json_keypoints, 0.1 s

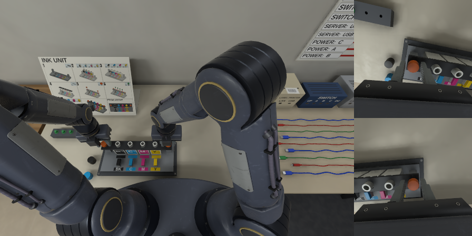R 327 38 899, 0 0 -100, 0 -100 0, 35. L 327 314 897, 0 0 -100, 11 -99 0, 35. Base. Head 0 57. Camera 42 2 1546, 54 0 -84, 0 -100 0
{"right": {"points": [327.1, 38.7, 1019.3, 327.2, 66.0, 899.2, 327.4, 10.9, 899.4]}, "left": {"points": [327.4, 314.3, 1017.4, 330.3, 286.6, 897.4, 324.4, 341.5, 897.3]}, "base": [0.0, 0.0, 0.000], "head": [-0.002, 0.999]}

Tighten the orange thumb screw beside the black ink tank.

{"right": {"points": [327.0, 38.6, 1019.0, 314.4, 62.7, 898.9, 340.0, 13.8, 899.1]}, "left": {"points": [328.3, 313.2, 1017.8, 344.1, 290.3, 897.9, 312.4, 335.5, 897.8]}}
